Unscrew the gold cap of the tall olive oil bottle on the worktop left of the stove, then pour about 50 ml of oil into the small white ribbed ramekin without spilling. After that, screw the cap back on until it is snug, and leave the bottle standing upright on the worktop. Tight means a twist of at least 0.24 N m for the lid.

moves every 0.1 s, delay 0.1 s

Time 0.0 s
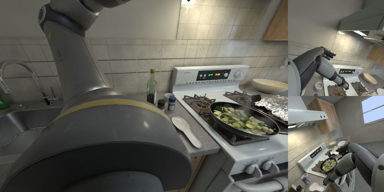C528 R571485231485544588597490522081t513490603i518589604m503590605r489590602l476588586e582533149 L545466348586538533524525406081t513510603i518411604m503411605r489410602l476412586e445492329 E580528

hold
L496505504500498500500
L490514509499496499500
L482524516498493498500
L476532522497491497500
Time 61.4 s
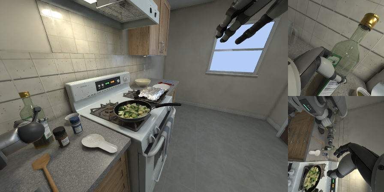C522 R545492311470578555408492460050t512508604i520570606m505571605r492534555l482532550e602495235 L360576353473536589596506527063t513499606i517417606m503431607r490426602l477423591e374564245 E528522

hold
hold
Lt504465498r500501500
hold
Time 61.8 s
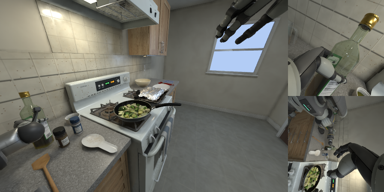C522 R545492311470578555408492460050t512508604i520570606m505571605r492534555l482532550e602495235 L360576353473536589596506527063t513499606i517417606m503431607r490425602l477423591e374564245 E528522

L500500500t502479501i500509502m500505499
Lt500496501i500501501m500501500r500499500
Lt500501500i500499500m500499500
Lr500498500l500499500
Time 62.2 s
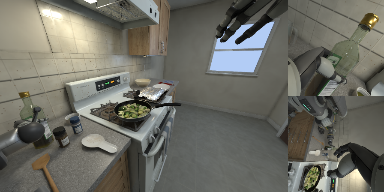C522 R545492311470578555408492460050t512508604i520570606m505571605r492534555l482532550e602495235 L360576353473536589596506527067t512502605i518415606m503430607r490425602l477423591e374564245 E528522

Lt501499501i500499500m500499500r500498500l500498500
Lt501499501m500499500r500498500l500498499
Lt501501500i500501500m500496500r500495500l500497498
Lt500503499i499500500m500490498r500490500l500493497
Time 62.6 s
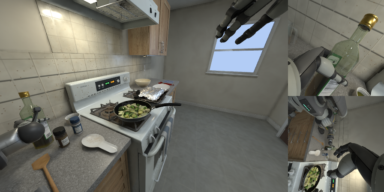C522 R545492311470578555408492460050t512508604i520570606m505571605r492534555l482532550e602495235 L360576353473536589596506527071t513505605i518414605m503427607r490422602l477423591e374564245 E528522

Lt500506498i500498499m500488498r500488500l500491496
Lt500505499i500496499m500489499
Lt500505499m500490500l499495497
Lt501504499
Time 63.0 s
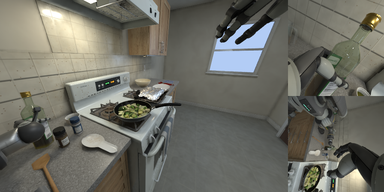C522 R545492311470578555408492460050t512508604i520570606m505571605r492534555l482532550e602495235 L360576353473536589596506527081t512511603i517413605m503414606r490410602l477414587e374564245 E528522

hold
Lt501500500
hold
Lt500498501
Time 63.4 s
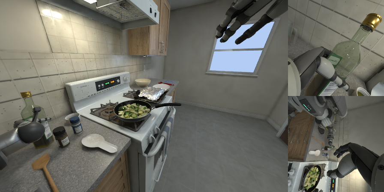C522 R545492311470578555408492460050t512508604i520570606m505571605r492534555l482532550e602495235 L360576353473536589596506527081t513513602i517412605m503410606r490410602l477415587e374564245 E528522

hold
Lt499498501
hold
Lt500498501
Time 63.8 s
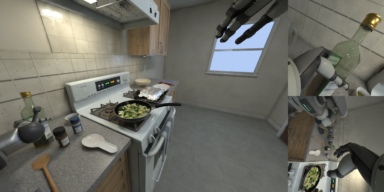C522 R545492311470578555408492460050t512508604i520570606m505571605r492534555l482532550e602495235 L360576353473536589596506527081t513512603i517412605m503410606r490410602l477415587e374564245 E528522

L500498498
L502495495499500499500
L503490491
L504483485
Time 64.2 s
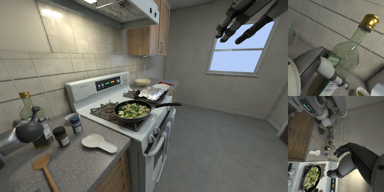C522 R545492311470578555408492460050t512508604i520570606m505571605r492534555l482532550e602495235 L361574351473537589596505527081t513510603i517412605m503410606r490410602l477415587e374564243 E528522

L505477481
L507473478
L507471477
L507471476t500501500
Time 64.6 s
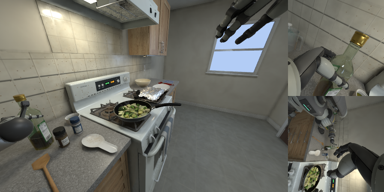C522 R545492311470578555409492460050t512508604i520570606m505571605r492534555l482532550e602495235 L364563342473537589596505527081t513510603i517412605m503410606r490410602l477415587e375563236 E528522

L507474476
L507482478
L506490481
L505496485
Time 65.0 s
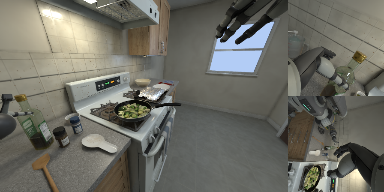C522 R545492311470578555409492460050t512508604i520570606m505571605r492534555l482532550e602495235 L367555332473537589596505527081t513511603i517412605m503410606r490410602l477414587e376563229 E528522

L503498490
L501500495
hold
hold
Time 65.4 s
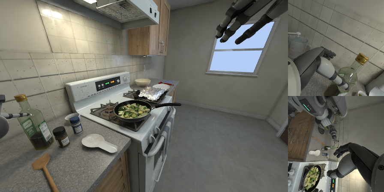C522 R545492311470578555408492460050t512508604i520570606m505571605r492534555l482532550e602495235 L368555329473537589596505527081t513511603i517412605m503410606r490410602l477414587e377563226 E528522

hold
hold
hold
hold
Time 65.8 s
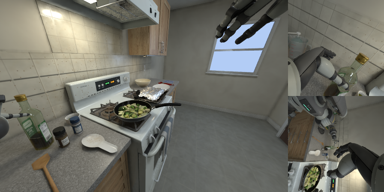C522 R545492311470578555408492460050t512508604i520570606m505571605r492534555l482532550e602495235 L368555329473537589596505527081t513511603i517412605m503410606r490410602l477414587e377563226 E528522

hold
hold
hold
hold
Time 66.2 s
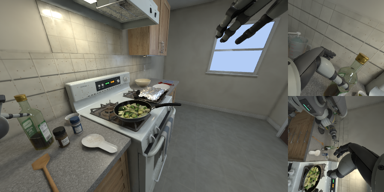C522 R545492311470578555408492460050t512508604i520570606m505571605r492534555l482532550e602495235 L368555329473537589596505527081t513511603i517412605m503410606r490410602l477414587e377563226 E528522

hold
hold
hold
hold
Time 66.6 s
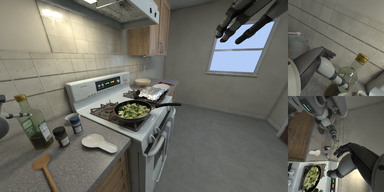C522 R545492311470578555408492460050t512508604i520570606m505571605r492534555l482532550e602495235 L368555329473537589596505527081t513511603i517412605m503410606r490410602l477414587e377563226 E528522

hold
hold
hold
hold
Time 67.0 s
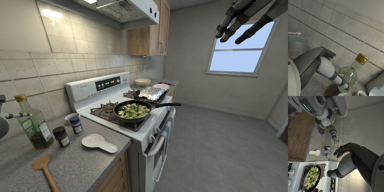C522 R545492311470578555408492460050t512508604i520570606m505571605r492534555l482532550e602495235 L368555329473537589596505527081t513511603i517412605m503410606r490410602l477414587e377563226 E528522

done
